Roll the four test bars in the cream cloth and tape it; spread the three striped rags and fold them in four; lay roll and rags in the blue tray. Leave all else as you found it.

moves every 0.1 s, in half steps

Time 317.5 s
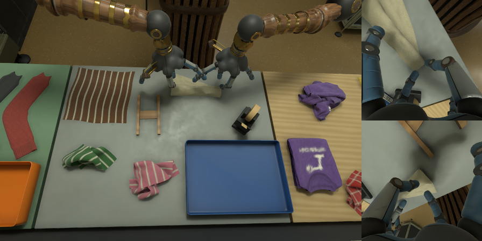C568 R506681370520598497496504600025t500477679i639500661m500522679r366484663e393587388 L561686375492600494486505599029t500525679i624506672m500475679r354500657e662619420

R527520524493474523500r494505496 L487490495i505494497
R519514521494478519500r493506496 Li505494497
Rr493506496 L491492490504488500500i506494497
Rr493506496 L491492490i506494497
Rr493506496 Li505494497
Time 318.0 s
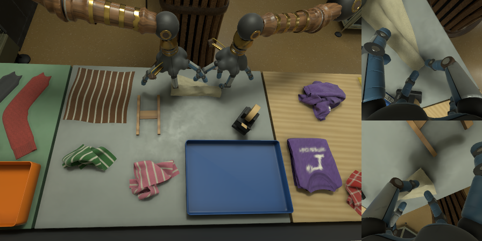C568 R508684371514599496489506599025t500477679i639500661m500522679r371475665e398588384 L560685375491599493487506599029t500525679i615511677m500475679r354500657e663618420

R509504519 L491494490504490500500i505494497
R509504519495492511500r493506496 L493494491504496500500i506494497
R510504517496500509500r493506496 L493494491505504498500
R507504514499508508500 L494494493503512497500
R504502510499514508500r493506497 L495496496502518496500i508494497
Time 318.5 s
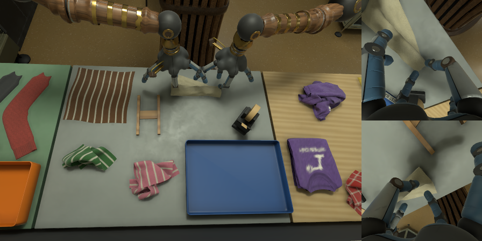C568 R509684372512599496496505600025t500477679i639500661m500522679r371476665e399591384 L560685374491599493495506600029t500525679i614509677m500475679r354500657e663617417

R503500508500520506500r493506496 L496498498502522496500i508494496
R503500503500522504500r494505497e509530515 L500500500502524496500i507494496
R499500502499520502500r495505497 L501500503499520497500i506495496
R499498502500516500500r497505499 L501498503498516499500i507497496
R499498502500510500500r497505499 L499498502i508499495
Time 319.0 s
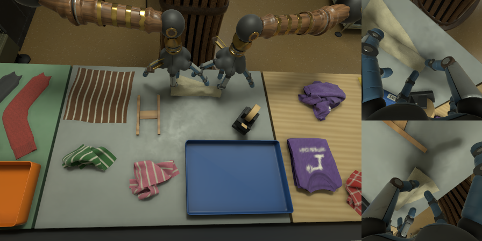C568 R509684373509599495515504599025t500477679i639500661m500522679r362485661e401597388 L559685374492599494516507599029t500525679i624501671m500475679r354500657e664613411

Rr498505499 L500498500500502500500i508499495
Rr499505500 Li507499496
Rr500505500 Li507500495
Rr499505500 Li505500496
Rr499505500 Li504500496
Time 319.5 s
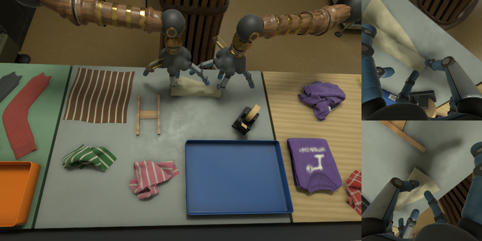C568 R509684373509599494517504598025t500477679i639500661m500522679r361494661e401598388 L559685374492599495517507598029t500525679i635500664m500475679r354500657e664613411

Rr499505500 L498500504i505500496
R498500504r500505500
hold
L499498502
R499498502
hold
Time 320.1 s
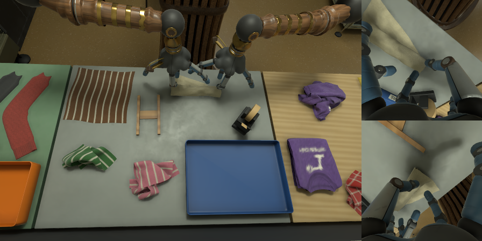C568 R509684373509599494517504598025t500477679i639500661m500522679r360500660e401598389 L559685374492599495517507598029t500525679i640500661m500475679r354500657e664613411

R501502503 L499504502
R501510503 L501512503
R500518504 L501518503498500499500
R500524504498500499500 L501522503496500498500
R501524503 L500524504496500500500
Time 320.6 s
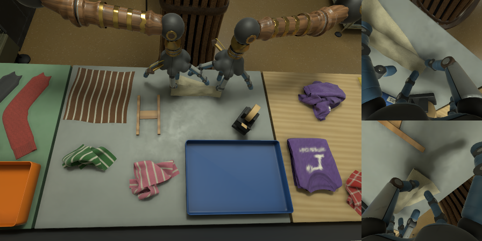C568 R509689374509599494517505598025t500477679i639500661m500522679r360500660e401599389 L559689374492599493517508598029t500525679i640500661m500475679r354500657e663614411

R501522503497500501500 L500524504496500500500
R500522504 L501520503
R499520502498500499500 L501518503497500501500
R499516502 L499516502497500501500
R499514502 L499514502
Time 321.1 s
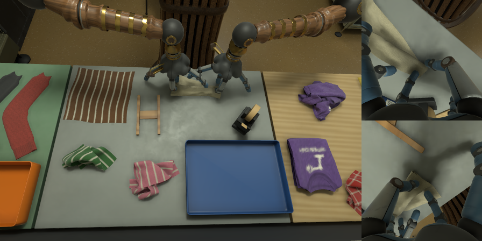C568 R509694374509599493517506598025t500477679i639500661m500522679r360500660e402601390 L559695374492599491517511598029t500525679i640500661m500475679r354500657e663614413

R501512503 L499510502498500499500
R501510503 L502508501
hold
L501502503
L499500502
R500500500 Lt500501500
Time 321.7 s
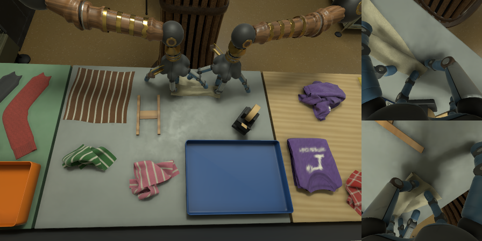C568 R509696374509599493517506598025t500477679i639500661m500522679r360500660e402602390 L559696374492599490517511598029t500524679i640500661m501476679r354500657e663615414

hold
Lt500502500
R499498502
R499498502498500499500 Lr501500501
R499500502496500500500 L500500500502500501500
R499502502496500500500 Lt500500501
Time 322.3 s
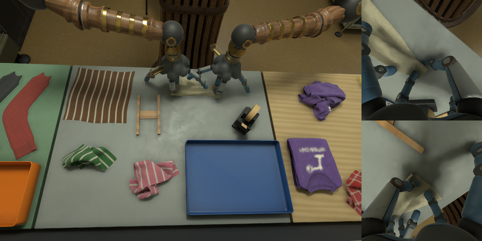C568 R509696374509599491517507598025t500477679i639500661m500522679r360500660e402602391 L559696374492599491517511598031t500526679i640500661m501476679r355500658e663615414

Lt500498501r501500500
Lt500497501
Lt500497500r501500500
Lt500499500r503500502
Lt500499499m499508498
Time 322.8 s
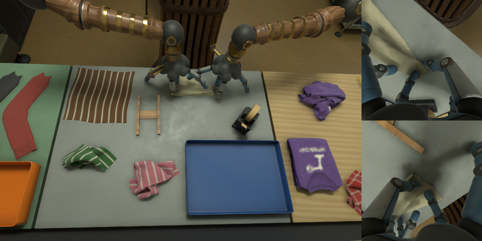C568 R509697374509599490517508598025t500477679i639500661m500522679r360500660e402602391 L559696374492599491517510598027t500522679i640500661m500476679r358500659e663615413

Lt500491500m499513494r503500502
Lt500486496m500513493
Lm500513493
Lm500511494
Lm500510494
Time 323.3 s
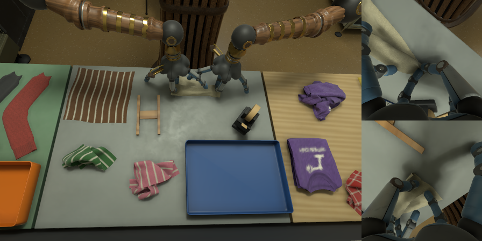C568 R509697374509599490517508598025t500477679i639500661m500522679r360500660e402602391 L559697374492599491517510598000t500510676i640500661m500492672r360500661e663615413

Lm500510494
Lm500510494
Lm500510494
Lm500510494
Rm501499500 Lm500510493
Lm500511493
hold
Rt500513497 Lm500511493
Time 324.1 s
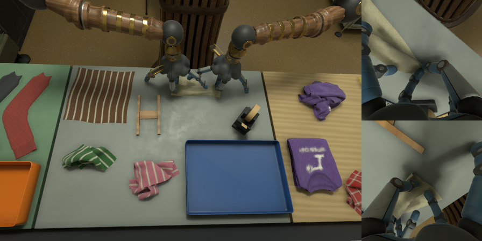C568 R509697374509599490517508598024t500478679i639500661m501521679r360500660e402602391 L559697374492599491517510598000t500513678i640500661m500497670r360500661e663615413

Rt500515495m499494500 Lm500511492
Rt500516494m499487493
Rt500516491m499487493 Lm500511492
Rt500516491
Rt500515491
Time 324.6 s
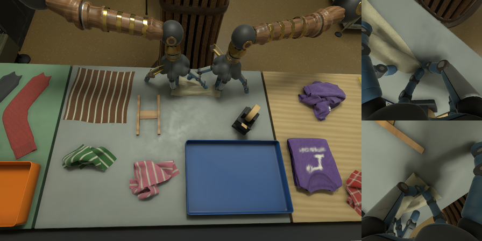C568 R509697374509599490517508598000t500497673i639500661m500516676r360500660e402602391 L559697374492599491517510598000t500514678i640500661m500497670r360500661e663615413

Rt500514491 Lm500511492
hold
hold
hold
hold
hold
hold
Lm500511492
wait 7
R501498503
R499494502 L502496501
R500490500 L500492500
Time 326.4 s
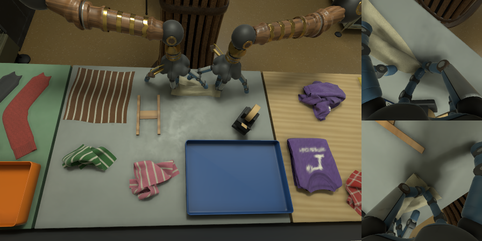C568 R509696374509599490517508598000t500500672i639500661m500518677r360500660e402602391 L559696374492599491517510598000t500514678i640500661m500498670r360500661e663615413

R498486499502500501500 L500488500503500499500
R499484497 L500484500
R500484496503500499500 L501484498502500501500
R499484497504500500500e498496499 L502484496502500501500
R500482496504500500500 L500482496504500500500
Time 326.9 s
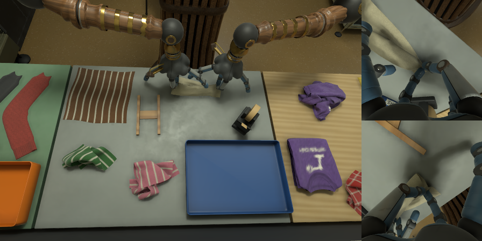C568 R509692372509599493517506598000t500501671i639500661m500519678r360500660e402600390 L560693373492599493517509598000t500514678i640500661m500498669r360500661e663614412

R499482493506500500500 L500482496506500500500
R498482490506500500500 L499484491506500500500m500511492
R498482488506500500500 L500484489506500500500
R498484488506500500500 L500486489506500500500
R499488493504500500500 L500490494504500500500m500511491
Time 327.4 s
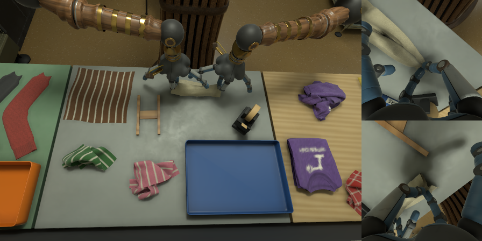C568 R509688370509600499517500599000t500501671i639500661m500519678r360500660e402597387 L560689371491600499517503599000t500515679i640500661m500499669r360500661e662613410

R499492497 L501494498
hold
Rt500509493
hold
L500498500
hold
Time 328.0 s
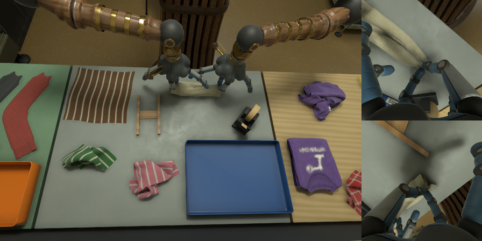C568 R508687369509600499517499599000t500501671i639500661m500519678r360500660e401597387 L560688370492600500517502599000t500515679i640500661m500499669r360500661e662613409

hold
hold
hold
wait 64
R499494497502500501500 L501494498503500499500
R499490493504500500500 L500488494
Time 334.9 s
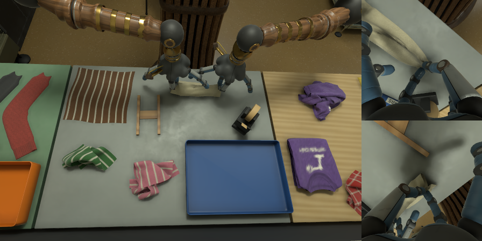C568 R508687369509600500517499599000t500501671i639500661m500519678r360500660e402597387 L560687370492600500517501599000t500515679i640500661m500499668r360500661e662613408

R498486488504500500500 L501486487504500500500
R499484487504498500500 L501484487
R500484485504498500500 L502484486504500500500
R500484485504500500500 L501484487506500500500
R498486484506500500500 L501486483506500500500
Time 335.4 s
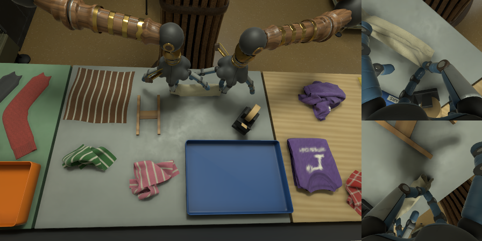C568 R508683365509599505516494598000t500501671i639500661m500519678r360500660e402594384 L560684366492600505517496599000t500515679i640500661m500499668r360500661e661612405

R498486484506500500500 L501488483504500500500
R499488482504500500500t500509493 L502490484504500500500
R498490484504500500500 L502490484504500500500
R499490487504500500500 L501492487504500500500
R499492491 L500494489
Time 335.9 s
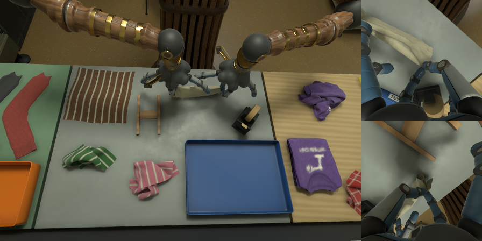C568 R508681360509599510516489598000t500503670i639500661m499520679r360500660e403592381 L560681361492599510517492598000t500515679i640500661m500500668r360500661e659611401

R500494496502500501500
R498496499
hold
hold
hold
hold
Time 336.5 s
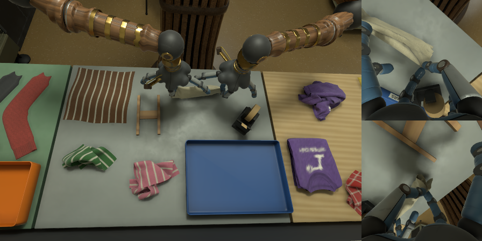C568 R508681359509599510516488598000t500503670i639500661m499520679r360500660e403592381 L560681360492599510516492598000t500515679i640500661m500500668r360500661e659611401

hold
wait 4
R500498504498500499500 L501500509
R501500509 L500504520497500501500e508498506
R499504513497500501500 L500508526494500500500
R500504515496500500500 L500510530494500500500
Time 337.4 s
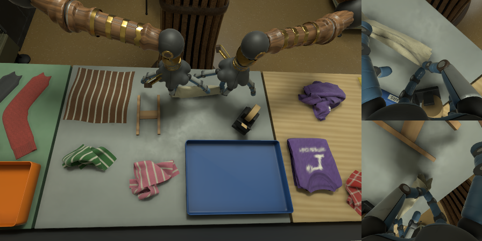C568 R508682361509599509517490598000t500503670i639500661m499520679r360500660e403592381 L560683364492599507517494598000t500515679i640500661m500500668r360500661e660611402

R500504515 L500512530493500501500
R500506515498500499500 L498512532493500501500
R500506515496500500500 L499514530494500500500
R500506515 L499516528494500500500
R502508516 L499516528494500500500
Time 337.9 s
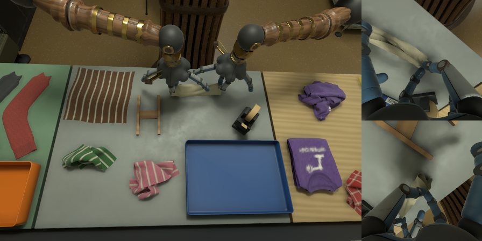C568 R508684365509599506517493598000t500503670i639500661m499520679r360500660e402594383 L560687371492600501516501599000t500515679i640500661m500500668r360500661e662613408

R503508514498500499500 L499518528494500500500
R501506513496500500500 L500518526494500500500
R498506514496500500500 L499518523494500500500
R499508513496500500500 L500516522
R500508511496500500500 L500516520497500501500
